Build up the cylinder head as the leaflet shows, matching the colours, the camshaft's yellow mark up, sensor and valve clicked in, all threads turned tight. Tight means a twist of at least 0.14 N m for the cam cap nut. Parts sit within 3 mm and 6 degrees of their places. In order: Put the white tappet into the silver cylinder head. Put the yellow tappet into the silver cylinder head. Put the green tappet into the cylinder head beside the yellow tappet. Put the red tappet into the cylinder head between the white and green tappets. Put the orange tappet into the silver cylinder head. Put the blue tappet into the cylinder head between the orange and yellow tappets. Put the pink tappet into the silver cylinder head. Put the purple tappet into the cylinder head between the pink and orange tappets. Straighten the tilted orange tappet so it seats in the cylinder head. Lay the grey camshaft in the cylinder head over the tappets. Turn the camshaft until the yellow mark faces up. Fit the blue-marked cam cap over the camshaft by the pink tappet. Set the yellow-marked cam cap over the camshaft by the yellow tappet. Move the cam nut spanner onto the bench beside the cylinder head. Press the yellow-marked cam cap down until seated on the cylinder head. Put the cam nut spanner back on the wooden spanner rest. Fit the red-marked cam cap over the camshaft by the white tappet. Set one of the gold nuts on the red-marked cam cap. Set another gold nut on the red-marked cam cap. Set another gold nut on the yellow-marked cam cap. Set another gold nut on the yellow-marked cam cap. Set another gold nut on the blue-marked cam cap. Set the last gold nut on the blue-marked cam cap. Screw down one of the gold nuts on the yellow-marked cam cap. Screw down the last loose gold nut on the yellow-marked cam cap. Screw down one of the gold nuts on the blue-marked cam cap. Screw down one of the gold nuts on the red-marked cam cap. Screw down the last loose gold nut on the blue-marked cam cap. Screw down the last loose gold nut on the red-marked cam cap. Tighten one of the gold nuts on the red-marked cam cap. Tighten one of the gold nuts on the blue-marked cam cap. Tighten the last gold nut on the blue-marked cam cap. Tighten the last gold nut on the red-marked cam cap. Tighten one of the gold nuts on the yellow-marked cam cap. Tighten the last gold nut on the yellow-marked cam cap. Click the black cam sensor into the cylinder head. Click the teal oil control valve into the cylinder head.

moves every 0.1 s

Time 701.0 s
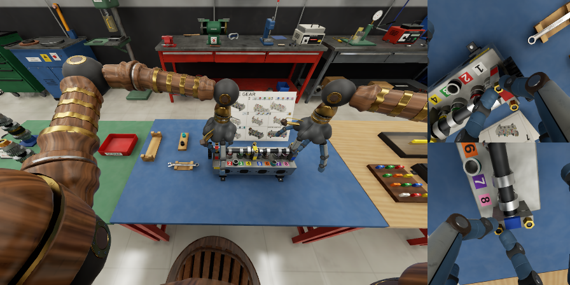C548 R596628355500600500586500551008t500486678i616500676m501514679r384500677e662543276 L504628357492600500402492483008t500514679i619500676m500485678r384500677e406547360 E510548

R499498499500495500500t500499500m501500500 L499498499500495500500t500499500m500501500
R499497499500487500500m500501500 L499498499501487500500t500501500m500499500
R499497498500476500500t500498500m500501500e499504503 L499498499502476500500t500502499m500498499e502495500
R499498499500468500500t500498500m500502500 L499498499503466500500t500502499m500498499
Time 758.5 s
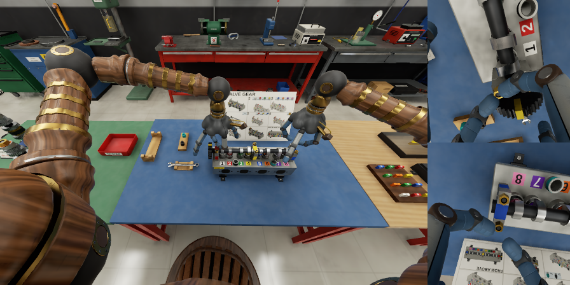C548 R596627367500600500420500560021t500480663i645500658m500520663r354500658e660568286 L504632368500600500546500411007t500513662i616500677m499486662r385500677e402540358 E510548

L498500498500508500500e502503501
L498500498500507500500
hold
hold
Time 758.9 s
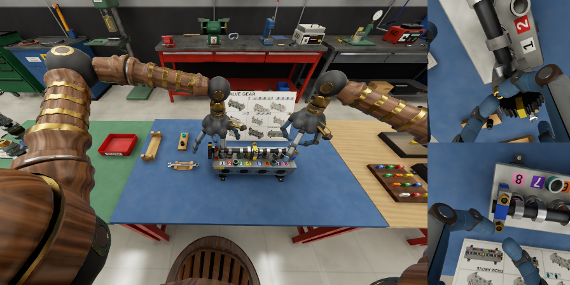C548 R596626367500600500420500560021t500480663i645500658m500520663r354500658e660568286 L504631368500600500538500407008t500513662i616500677m498485662r385500677e402540358 E510548

L498500498500505500500
L498500498500509500500
L498500498499509500500t499481483m505531470
L498500498499508500500
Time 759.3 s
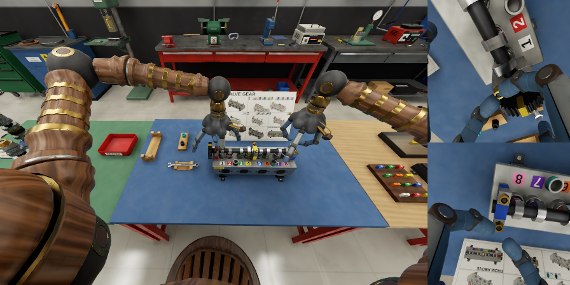C548 R596626367500600500420500560021t500480663i645500658m500520663r354500658e660568286 L504631368500600500529500404008t500513662i616500677m497485663r385500677e402541358 E510548

Le500500500
Lt499481483m507531470
hold
Lt499481482
Lt499485487m506525478
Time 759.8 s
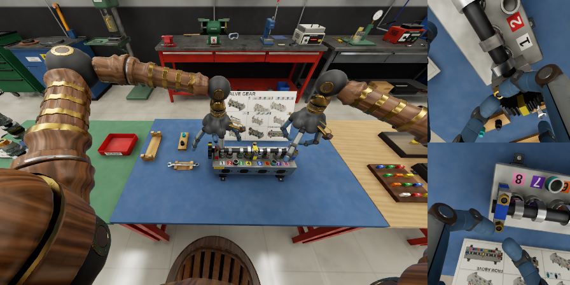C548 R596626367500600500420500560021t500480663i645500658m500520663r354500658e660568286 L504631368500600500526500403008t500513663i616500677m497485663r385500677e402540358 E510548

Lt500495496m503509494
Lt500501500m500499500
Lt500502500
Lt500503500m500498500
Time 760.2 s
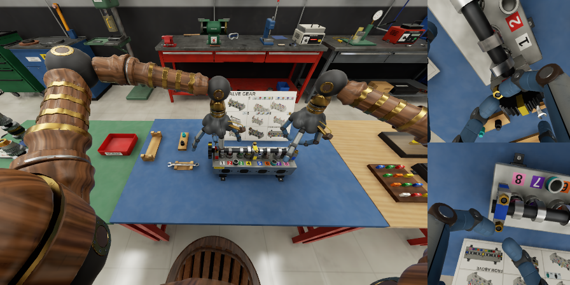C548 R596626367500600500420500560021t500480663i645500658m500520663r354500658e660568286 L504631368500600500525500403011t500514663i616500677m497484663r385500677e402540358 E510548

Lt500503500m500498500
Lt500506501i506500497m501495500r494500497
Lt500506501i517500491m502495500r483500491
Lt500506501i520500488m503497500r477500486
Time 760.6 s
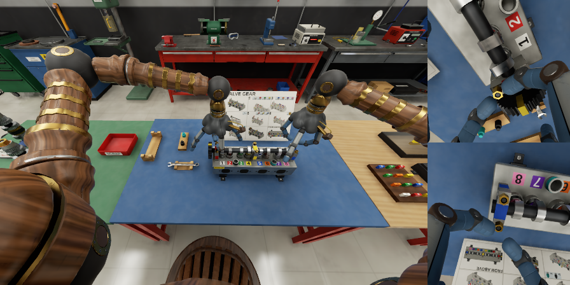C548 R596626367500600500420500560021t500480663i645500658m500520663r354500658e660568286 L504631368500600499525499403020t500520662i626500672m498479663r374500672e402540358 E510548

Li516500490m502500500r479500486
Li515500489r486500489
Lt500502501i511500492r491500493
Li507500494
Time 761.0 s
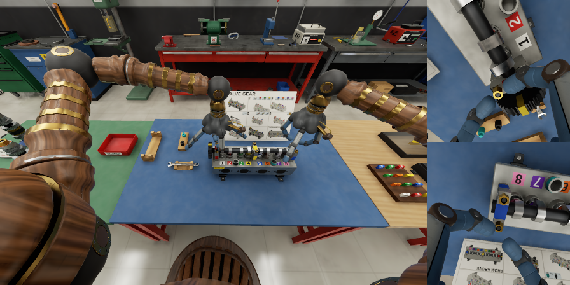C548 R596626367500600500420500560021t500480663i645500658m500520663r354500658e660568286 L504631368500600499525499403022t500521662i644500659m499480663r355500659e402540358 E510548

Li503500497
Lt500501501i502500498
L499500499501499500500i505500496
L499499499501491500500t500500501r500500499
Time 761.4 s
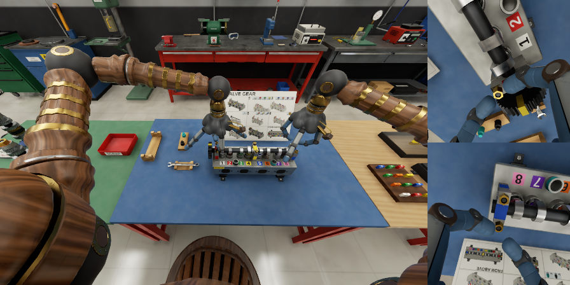C548 R596626367500600500420500560021t500480663i645500658m500520663r354500658e660568286 L504631368500600500528500404022t500522663i645500659m499480663r354500658e402540358 E510548

L499499500500482500500i502500498
L499499500500478500500t500499500r499500499
L499499499500477500500r497500497e502495500
L499499499501482499500t500499500r497500497
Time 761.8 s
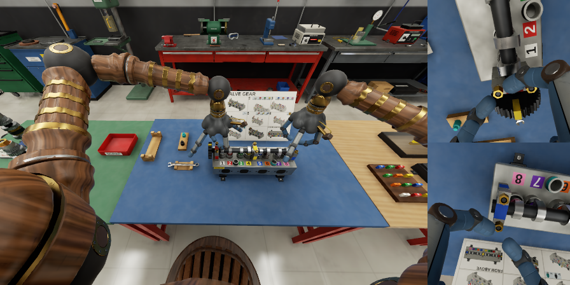C548 R596626367500600500420500560021t500480663i645500658m500520663r354500658e660568286 L504631368500600500557500418021t500521663i646500658m499480663r358500661e403539357 E510548

L499499499501490499500r495500496
L499499499500496500500r497500497
hold
L499499499500500500500r495500496
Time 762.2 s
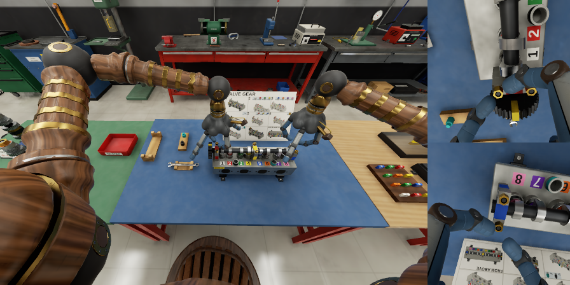C548 R596626367500600500420500560021t500480663i645500658m500520663r354500658e660568286 L504631368500600500562500422021t500521663i646500658m499480663r359500662e403538357 E510548

Lr495500496
Lt500497500m501503500
L499500500t500495500m501505500
L499501500t500494500
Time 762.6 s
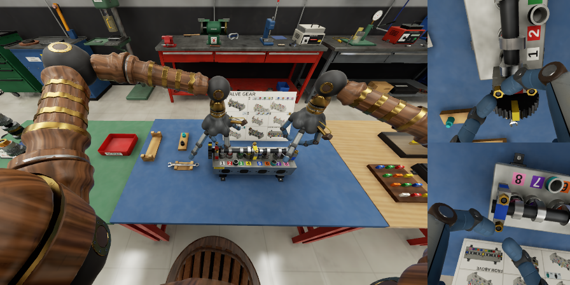C548 R596626367500600500420500560021t500480663i645500658m500520663r354500658e660568286 L504631368500600500562500422014t500517663i646500658m500483663r354500658e403538357 E510548

L499501499t500494500m500505500
Lt500494500m500505500
Lt500496497m500505496r501500501
Lt500489490i495500505m500517485r504500504
L498500501t500482482i493500506m500527473r507500506
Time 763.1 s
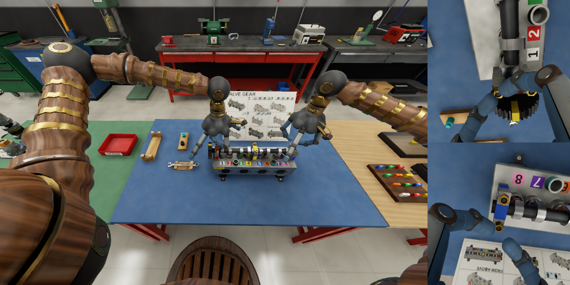C548 R596626367500600500420500560021t500480663i645500658m500520663r354500658e660568286 L504631368500600500562500422007t500513663i645500658m500486662r355500658e403538357 E510548

L497499502t500481482i492500506m500529472r509500508
L496499503t500480482i492500506m500529472r510500507
L495499504i492500506m500529473r507500505
L495499504i492500505r507500505
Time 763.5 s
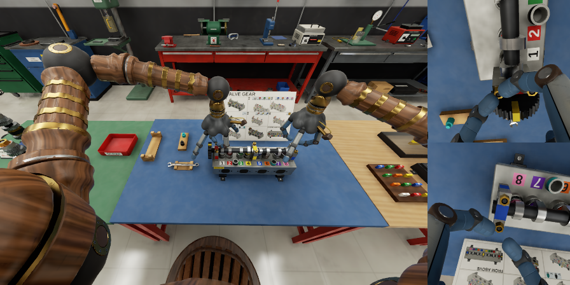C548 R596626367500600500420500560021t500480663i645500658m500520663r354500658e660568286 L504632369500600500562500421006t500513663i635500666m500487662r367500668e402539358 E510548

Li492500505r508500505
Li492500505
Li492500505r503500502
Li491500505r504500502
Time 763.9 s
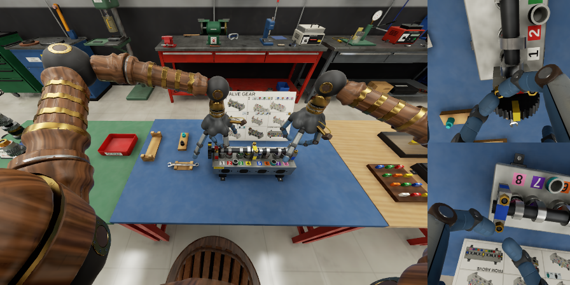C548 R596626367500600500420500560021t500480663i645500658m500520663r354500658e660568286 L504631369500600500562499421006t500513663i625500673m500487662r374500673e402539358 E510548

L496500504500506500500
L496500504501512500500t500479481i496500502r502500501
L496500504501514500500i496500501r503500501
L496500504500513500500e501502501
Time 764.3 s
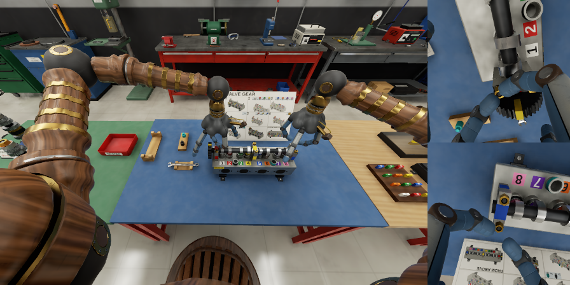C548 R596626367500600500420500560021t500480663i645500658m500520663r354500658e660568287 L504631369500600500550500414007t500514663i618500676m499487662r378500674e402540358 E510548

L496500504500511500500
L496500504501508500500i499500501m503528472r504500501
hold
hold
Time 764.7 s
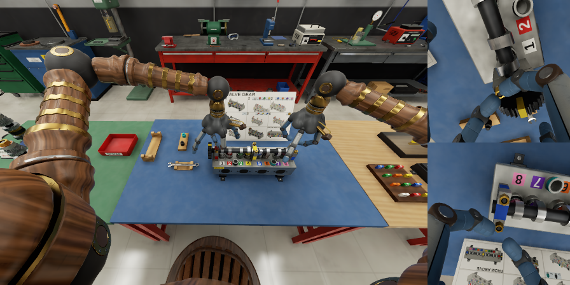C548 R596627367500600500420500560021t500480663i645500658m500520663r354500658e660568287 L504632369500600499540499408007t500514663i616500677m497487663r383500676e402540358 E510548

L496500504501506500500
L496500504501511500500
L496500504500511500500
L496500504500509501500
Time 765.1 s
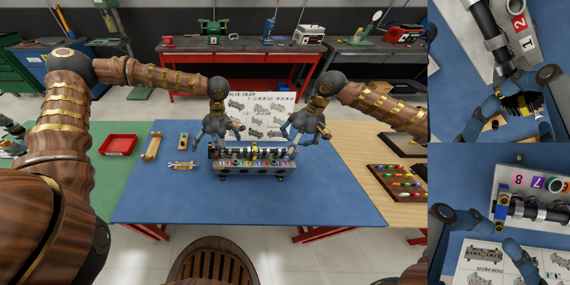C548 R596627367500600500420500560021t500480663i645500658m500520663r354500658e660568287 L504632369501600499529499404007t500514664i615500677m496487663r384500676e402542358 E510548

Lt500478480m507528472r501500501
L495500504501502500500
hold
hold
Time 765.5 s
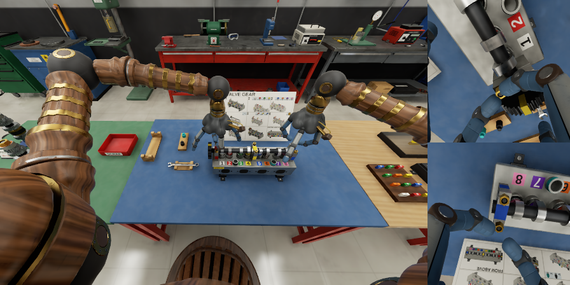C548 R596627367500600500420500560021t500480663i645500658m500520663r354500658e660568287 L504631369500600499525499403007t500514664i615500677m496487662r384500677e402542358 E510548

L496500502
L496500500t499477479m508528472
L497500499
L497500498
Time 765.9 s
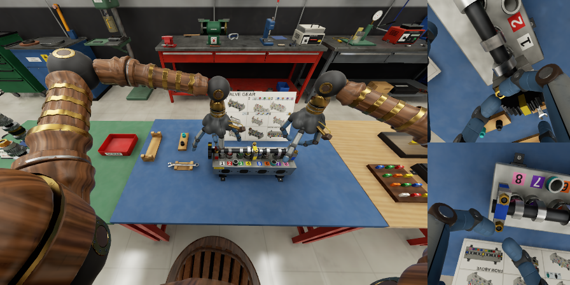C548 R596627367500600500420500560021t500480663i645500658m500520663r354500658e660568286 L504631369500600499526499403008t500514664i615500677m496487663r385500677e402542358 E510548

L497500497
hold
Lt499478479m509529472
Lt499478479
Lt499483485m503523480
Lt500494495m503509494
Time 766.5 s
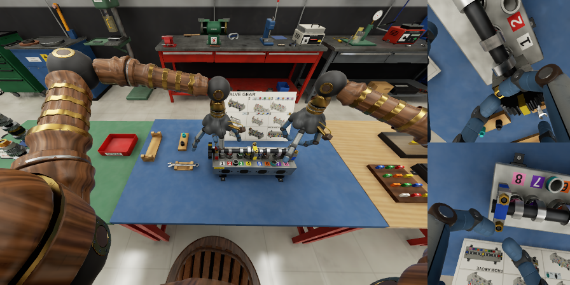C548 R596627367500600500420500560021t500480663i645500658m500520663r354500658e660568286 L504631368500600500526500403008t500514664i615500677m497486663r385500677e402542358 E510548

Lt500501500m499500500
Lt500502500m500499500
Lt500503500m500498499
Lt500503500m500498499
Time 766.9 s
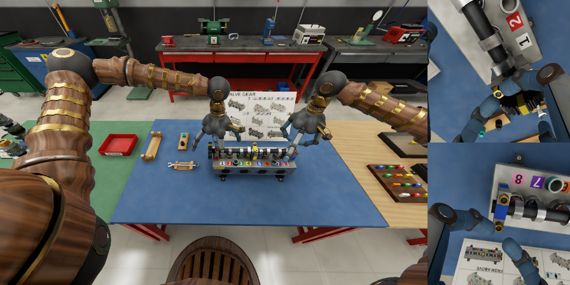C548 R596627367500600500420500560021t500480663i645500658m500520663r354500658e660568286 L504632368500600500525500403011t500516664i615500677m497485663r385500677e402542358 E510548

L499500499t500506500i506500497m501495500r494500497
Li517500491m502495500r483500491
Lt500505500i517500491r480500488
Li516500490m502499500r481500488
